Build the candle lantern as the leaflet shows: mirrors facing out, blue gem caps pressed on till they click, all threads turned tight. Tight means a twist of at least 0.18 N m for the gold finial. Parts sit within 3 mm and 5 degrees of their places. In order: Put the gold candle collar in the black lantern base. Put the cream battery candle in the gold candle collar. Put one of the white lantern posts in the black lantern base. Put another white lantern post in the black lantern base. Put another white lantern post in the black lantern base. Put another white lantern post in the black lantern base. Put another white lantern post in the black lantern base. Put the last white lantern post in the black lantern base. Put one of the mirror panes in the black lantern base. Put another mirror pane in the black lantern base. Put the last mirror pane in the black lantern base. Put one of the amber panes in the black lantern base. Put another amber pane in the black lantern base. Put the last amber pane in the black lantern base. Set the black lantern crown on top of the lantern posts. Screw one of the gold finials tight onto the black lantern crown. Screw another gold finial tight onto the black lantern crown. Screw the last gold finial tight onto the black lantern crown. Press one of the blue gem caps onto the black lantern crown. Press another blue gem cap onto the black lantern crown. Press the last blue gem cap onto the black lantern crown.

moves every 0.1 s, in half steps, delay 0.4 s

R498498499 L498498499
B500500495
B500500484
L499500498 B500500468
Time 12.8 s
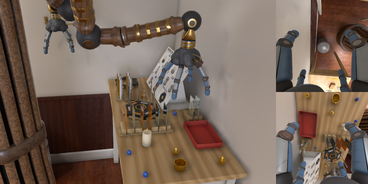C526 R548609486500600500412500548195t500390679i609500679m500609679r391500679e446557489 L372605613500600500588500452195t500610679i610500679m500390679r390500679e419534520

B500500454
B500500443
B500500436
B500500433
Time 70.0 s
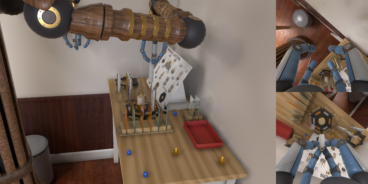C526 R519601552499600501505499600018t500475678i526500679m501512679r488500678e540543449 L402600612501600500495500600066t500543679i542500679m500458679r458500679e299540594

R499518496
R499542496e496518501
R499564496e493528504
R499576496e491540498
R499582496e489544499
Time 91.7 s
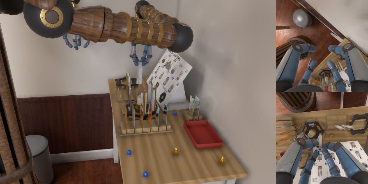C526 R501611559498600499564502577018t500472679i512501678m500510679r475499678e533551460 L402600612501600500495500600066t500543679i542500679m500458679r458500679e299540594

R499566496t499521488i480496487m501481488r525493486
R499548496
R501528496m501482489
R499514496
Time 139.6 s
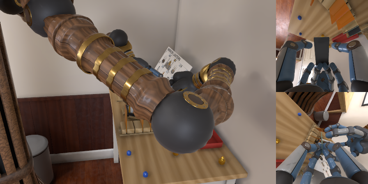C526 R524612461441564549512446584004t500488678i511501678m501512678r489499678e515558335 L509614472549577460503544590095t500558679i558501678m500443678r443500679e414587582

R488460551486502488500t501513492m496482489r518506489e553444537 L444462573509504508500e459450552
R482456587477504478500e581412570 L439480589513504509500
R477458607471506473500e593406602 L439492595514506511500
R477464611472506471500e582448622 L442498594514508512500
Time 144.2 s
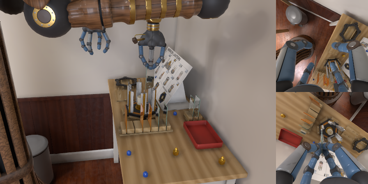C526 R514602527500600501509499600004t500488678i511501678m500512678r489500678e547515428 L433600590500600500521500598095t500558679i558501678m500443678r443500679e331539610

R499512498t502513492
Rt502513492
Rt502513492
Rt502513492m493482489
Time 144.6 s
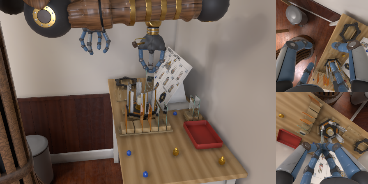C526 R514606527500600501509499600004t500488678i511501678m500512678r489500678e547517428 L433600590500600500521500598095t500558679i558501678m500443678r443500679e331539610

Rt502513492
R501506496t502513492
R499522496t502513492r518510488
R499542496t502513492
R499560498t502513492e499536511
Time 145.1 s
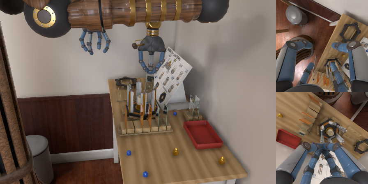C526 R514607527500600501509499600004t500488678i511501678m500512678r489500679e547517428 L433600590500600500521500598095t500558679i558501678m500443678r443500679e331539610

R499570496t502513492e498538509
R499572496t502513492e498546507
R499568496t502513492e497544509
R499560496t502513492e495536512
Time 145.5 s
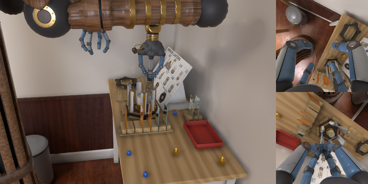C526 R514616527500600501509499600004t500488678i511501678m500512678r489500678e547523429 L433600590500600500521500598095t500558679i558501678m500443678r443500679e331539610

R499550496t502513492i480491486e497532505
R499532498t502513492e497522505
R499518498t502513492
R499510496t502513492
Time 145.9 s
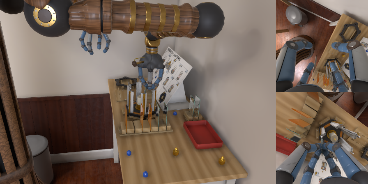C526 R514632527500600501509499600004t500488678i511501678m500512678r489500678e547531431 L433600590500600500521500598095t500558679i558501678m500443678r443500679e331539610

R499508496t502513492
Rt502513492
Rt502513492
Rt502513492
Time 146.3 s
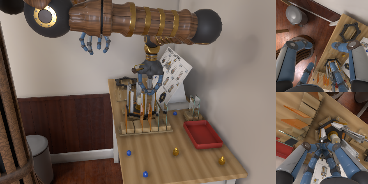C526 R514637527500600501509499600004t500488678i511501678m500512678r489500678e546535432 L433600590500600500521500598095t500558679i558501678m500443678r443500679e331539610

Rt502513492
Rt502513492
Rt502513492
Rt501507495i488496493m496490494r510504494
Rt500501500i499499500m500499500r501501500
R499498498t500499500i501500500m500501500r499500500
Rt500499500i501500500m500502500r498501500
Rt500498499i501500499m499502499r498501499
Rt500498499i502499499m499502499r498501499
R501488496t500491500i509499499m499508500r490501500
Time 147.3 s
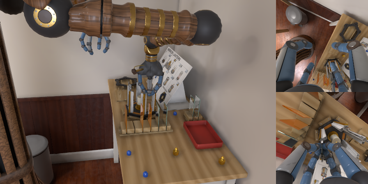C526 R514637527500600501509499600007t500487678i513501679m501513679r488499679e546535432 L433600590500600500521500598095t500558679i558501678m500443678r443500679e331539610

R501466496t500489501i513499500m499511500r487501500
R499442496t500493501i509499501m500508501r490500501e503470497
R498420494r496500501e503454497
R503420489500492500500e506454484
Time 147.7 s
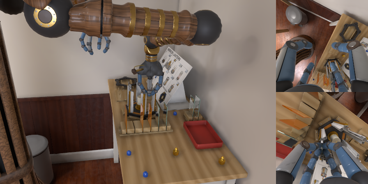C526 R514637527500600501509499600014t500483678i516501678m500516678r484500678e546535431 L433600590500600500521500598095t500558679i558501678m500443678r443500679e331539610

R507448475500478500500e507468475
R514482454498458501500e507482460
R521510431498432501500e508494443
R526526417498418501500e507502433
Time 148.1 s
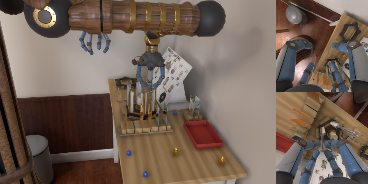C526 R514621526501600502506498600029t500476679i525500679m500524679r475500679e547525429 L433600590500600500521500598095t500558679i558501678m500443678r443500679e331539610

R525530415498416499500e506502429
R522530420499420498500e502500437
R520536434498434501500e501506448
R513546452498452501500e501514468
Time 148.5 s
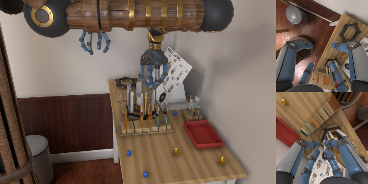C526 R518622512500600501460499592029t500476679i525500679m500525679r476500679e549523416 L433600590500600500521500598095t500558679i558501678m500443678r443500679e332539610

R507560475499474498500
R501560489499492498500
R499538496
R499514498500500500500
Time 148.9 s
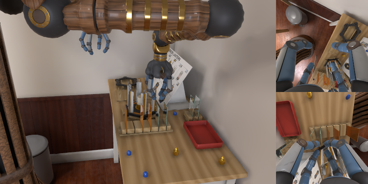C526 R523631498500600500420500560029t500476679i525500679m500525679r476500679e549524404 L433600590500600500521500598095t500558679i558501678m500443678r443500679e331539610

R499504498
hold
hold
hold
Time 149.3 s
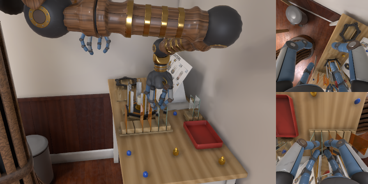C526 R523640497500600500418500557029t500476679i525500679m500525679r476500679e549529404 L434600590500600500521500598095t500558679i558501678m500443678r443500679e331539610

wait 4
Rt500504500i496500500m500496500r504500500
Rt500505500i495500500m500495500r505500500
R498500499i495500500m500495500r505500500
Rt500505500i495500500m500494500r506500500
Rt500505500i495500500m500495500r506500500
Rt500505500i495500500m500494500r506500500
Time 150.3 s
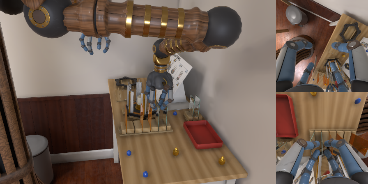C526 R523640497500600500418500557026t500478679i523500679m500523679r477500679e549530404 L433600590500600500521500598095t500558679i558501678m500443678r443500679e331539610

Rt500505500i494500499m500494499r506500499
Rt500505500i494500499m500494499r506500499
Rt500501500i498500499m500498499r502500499
Rt500505496i491500495m499491495r509500495
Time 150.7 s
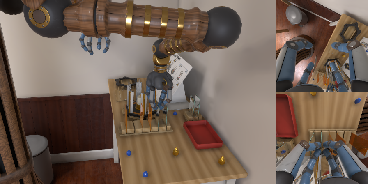C526 R523640497500600500418500557013t500484679i517500679m500517679r484500679e549530404 L433600590500600500521500598095t500558679i558501678m500443678r443500679e331539610

Rt500510493i484499490m499483490r516501490
Rt500514491i480499487m499479487r521501487
R499492498m499481488r519501488
R499472498i482498489m498482488
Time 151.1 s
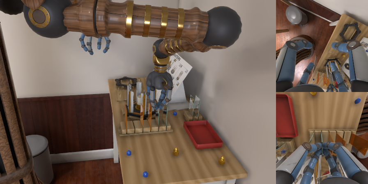C526 R523640497500600500418500557008t500486680i514500679m501514679r487500680e549530404 L433600590500600500521500598095t500558679i558501678m500443678r443500679e331539610

R499446498500502500500i483498489r518502488
R499420502500506500500e499450498 Le504500501
R495402510500514500500e499442504
R491398526500528500500e499446517
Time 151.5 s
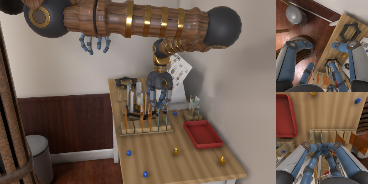C526 R523639497500600500418500557004t500488678i512501678m501511678r489499678e549528404 L433600590500600500521500598095t500558679i558501678m500443678r443500679e331539610

R487402541501542502500e496454537
R486406558501560502500e495456554
R481418570501576502500e493464569
R478430580500586500500e491468582
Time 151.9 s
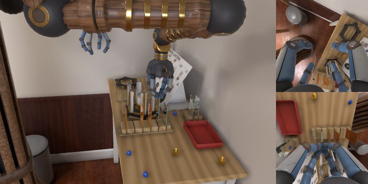C526 R522621499501600500423500564003t500488678i512500677m501511678r489499678e549516404 L433600590500600500521500598095t500558679i558501678m500443678r443500679e331539610

R477444584500590500500i483497490m497483489r518503489e488478587
R476456582502590501500e485478582
R476462582502588501500e481480583
R478462582502590501500e477482584
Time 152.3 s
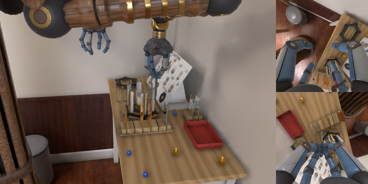C526 R519601513500600501464499593003t500488678i512500677m501511678r489499678e547507418 L433600590500600500521500598095t500558679i558501678m500443678r443500679e332539610

R479462583504592501500e474482581
R478468580504588501500i483496490e471484578
R481482570502578501500e471490571
R487516554502560499500
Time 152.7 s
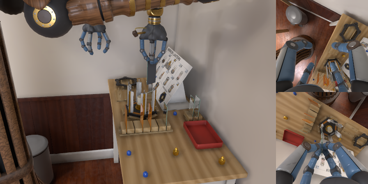C526 R514591533500600501533499595003t500488678i512500678m501511678r489499678e543501436 L433600590500600500521500598095t500558679i558501678m500443678r443500679e332539610

R489552534502542499500
R494572516502522499500
R499568504504508499500e501540516
R499544496i483495489m496483489r518504488e502524506
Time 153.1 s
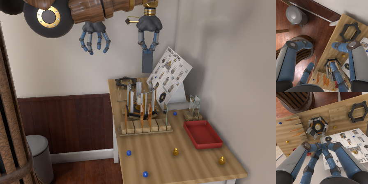C526 R510587551500600501583499556003t500488678i512500678m501511678r489499678e537499452 L433600590500600500521500598095t500558679i558501678m500443678r443500679e332539610

R498518494502500501500e501514504
R499504496
R499500496502500499500
hold
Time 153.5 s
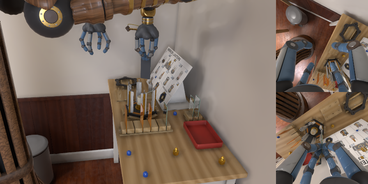C526 R509601555501600501590499543004t500488678i512500678m501511678r489499678e537506456 L434600590500600500521500598095t500558679i558501678m500443678r443500679e332539610

hold
hold
Ri483494489
hold
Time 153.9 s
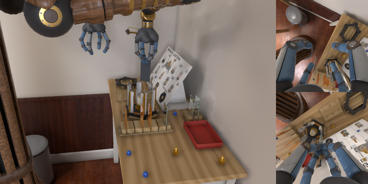C526 R509603555501600502591498542003t500488678i512500678m501511678r489499678e537507455 L433600590500600500521500598095t500558679i558501678m500443678r443500679e332539610

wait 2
R503498495498500501500
R505502494497500503500
R503508495i483493489m495483489r518505488
R501512496
R499512496
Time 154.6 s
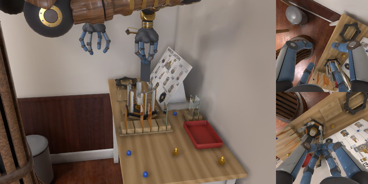C526 R509603554501600502590499543003t500488678i512500677m501511678r489499678e537507455 L433600590500600500521500598095t500558679i558501678m500443678r443500679e332539610

R499512496
hold
hold
hold
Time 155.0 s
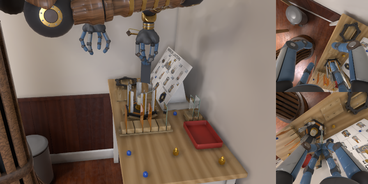C526 R509605554499600501590500543003t500488678i512500677m501511678r489499678e538509456 L433600590500600500521500598095t500558679i558501678m500443678r443500679e332539610

R499516496
R499536498
R499554498i484492490r518506489e496534516
R499566496e496540516
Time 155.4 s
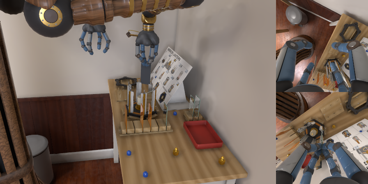C526 R509606554499600501590500543003t500488678i512500677m501511678r489499678e538510456 L433600590500600500521500598095t500558679i558501678m500443678r443500679e332539610

R499572496e497544511
R499572496e496548514
R501564496e496544514
R499554496t500513492m494483490e495534510
